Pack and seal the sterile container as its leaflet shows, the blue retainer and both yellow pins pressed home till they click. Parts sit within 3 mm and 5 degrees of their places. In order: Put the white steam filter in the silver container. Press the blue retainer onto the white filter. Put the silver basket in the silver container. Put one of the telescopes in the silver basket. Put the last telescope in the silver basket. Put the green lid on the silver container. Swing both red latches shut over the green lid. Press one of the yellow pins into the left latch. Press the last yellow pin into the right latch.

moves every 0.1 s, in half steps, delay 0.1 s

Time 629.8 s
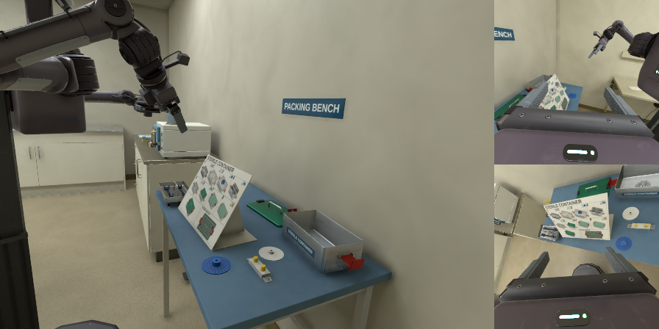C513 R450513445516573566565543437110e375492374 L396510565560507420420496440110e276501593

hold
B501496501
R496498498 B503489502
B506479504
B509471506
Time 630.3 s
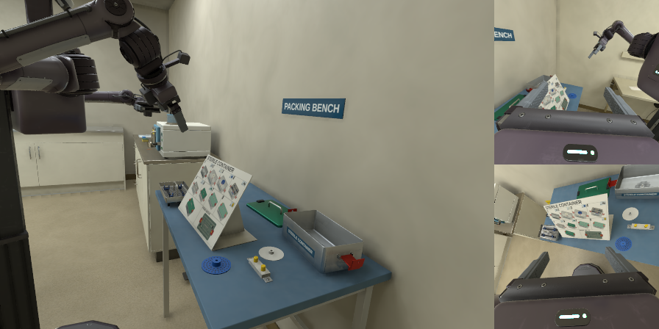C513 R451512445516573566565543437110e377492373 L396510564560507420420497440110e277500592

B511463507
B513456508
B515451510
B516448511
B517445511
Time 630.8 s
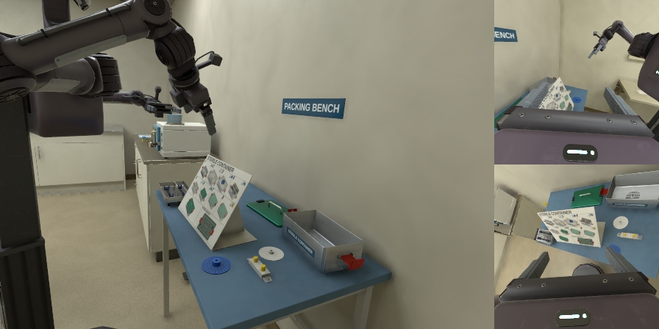C513 R476513439513573567567543440110e407492364 L417510556562507422422496437110e299500579

B517443511
B517443511
B517444511
B517446511
B515450510
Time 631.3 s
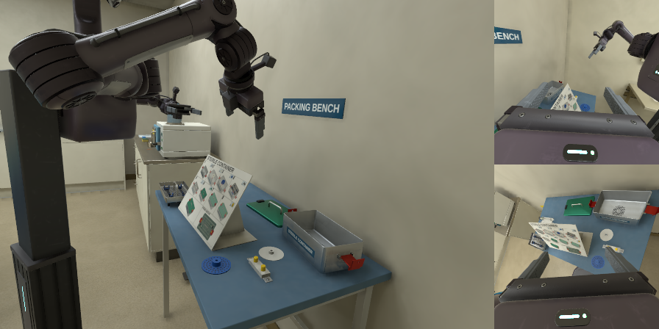C513 R507513433510573567570543443110e442492355 L444510547566507425425496434110e324500565

B513456509
B511462507
B509469506
B507477505
B505485503
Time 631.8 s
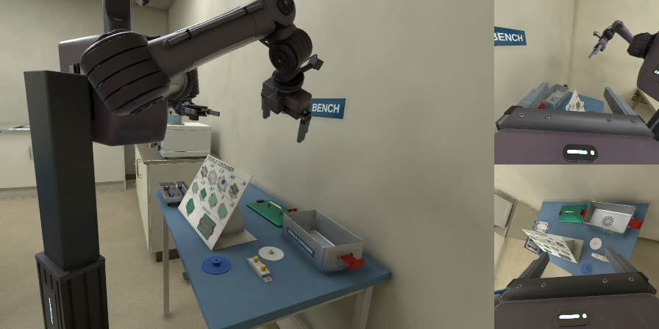C513 R529513429508573568571543445110e463492350 L462510542568507427427496432110e340500556

hold
hold
hold
hold
hold
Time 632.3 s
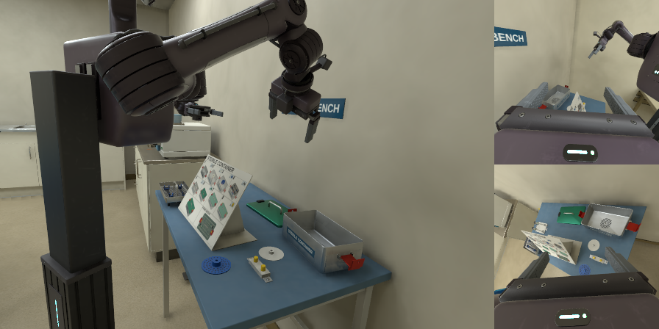C513 R531512429508573568572543445110e465492349 L463510542568507427427496432110e341500556

hold
hold
hold
hold
hold
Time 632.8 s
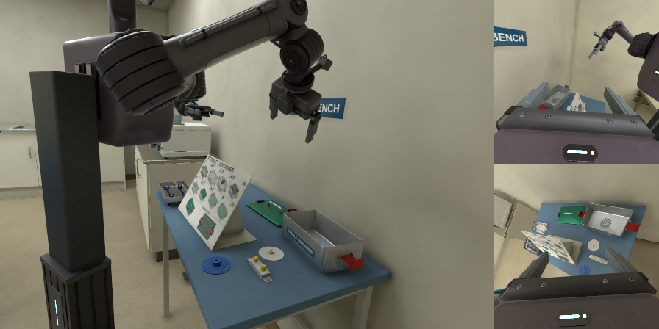C513 R532513429508573568572543445110e465492349 L464510541568507427427496432110e342500556

R507508500498502499460e503490499
R523524500497504501460e505476499
R542540504496506500460
R555556505493510500500
R564570510491514499460
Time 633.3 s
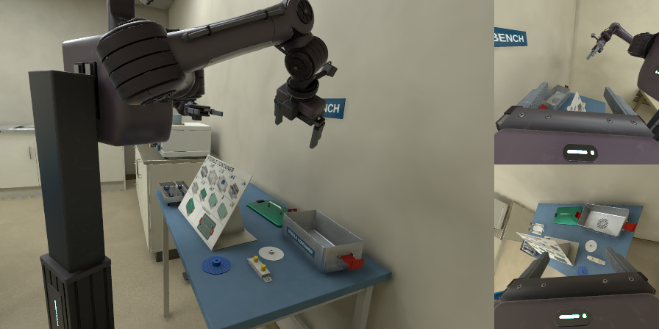C513 R538519430510575565570541441095e469488349 L464510541568507427427496432110e342500556

R564578517489516498460
R559584523487518499461
R551586528486518501500e566502513
R539588537487518502500e566506518
R528588544487520502500e568504522
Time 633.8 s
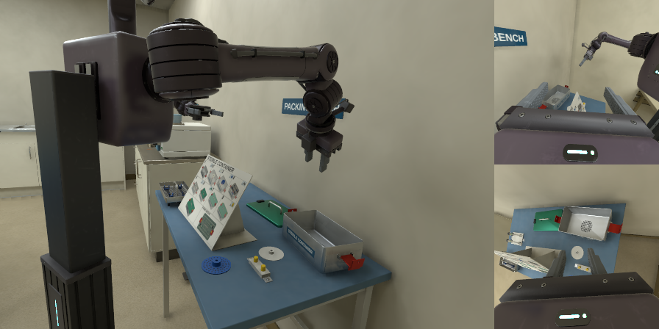C513 R555542436518582554559535427034e485488353 L464510541568507427427496432110e342501556

R515588550486520501500e570498527
R501586554486520501500e571498533
R484584555485522503500e573502538
R472582556484524504500
R460578553485524505500
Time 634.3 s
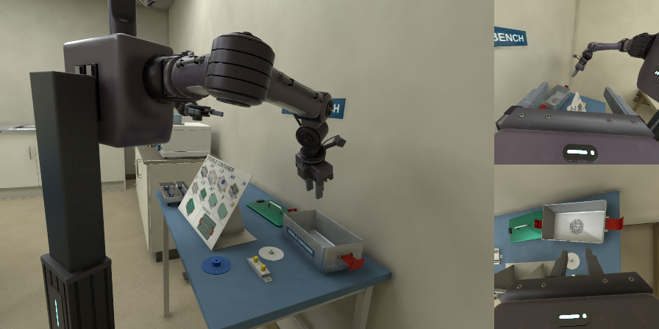C513 R556567450524589538543525413034e505487362 L464510541568507427427496432110e342500556

R446574549484524507500
R434568542483526509500
R425562533483528509500
R423560520482528510500
R431560511484528511500
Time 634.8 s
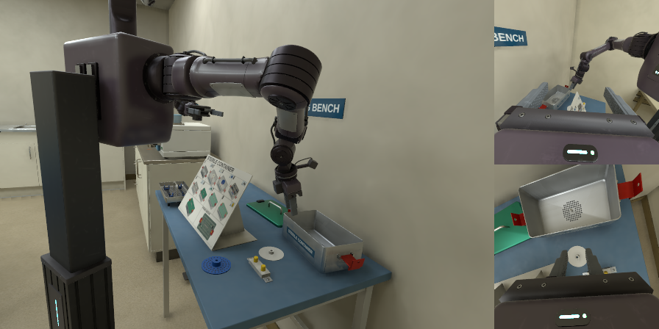C513 R540587462524596517518513403034e525488384 L464510541568507427427496432110e341501556

R453568509486526513500
R471576511487524511500e543518601
R485576510489518510500e530518592
R498568508493514508500
R499554502497510505500
